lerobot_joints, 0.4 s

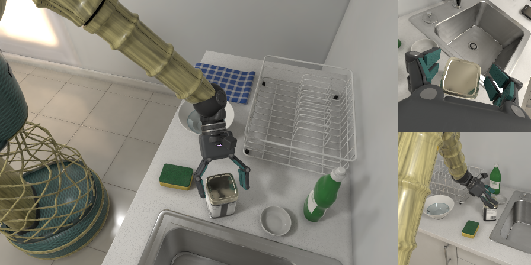R joints 144 23 -22 97 108 54 127, 637 -758 127, -21 -71 -67, -96 28 0, 100. Torso joints 620. Camera 428 -1031 782, 29 56 -78, 88 -47 -1
{"j1.pos": 143.8, "j2.pos": 23.3, "j3.pos": -21.6, "j4.pos": 97.0, "j5.pos": 108.4, "j6.pos": 54.0, "j7.pos": 126.9, "grip.pos": 89, "t1.pos": 620.4}

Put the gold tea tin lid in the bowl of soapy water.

{"j1.pos": 143.7, "j2.pos": 23.2, "j3.pos": -21.6, "j4.pos": 96.9, "j5.pos": 108.5, "j6.pos": 54.2, "j7.pos": 126.7, "grip.pos": 54, "t1.pos": 620.4}
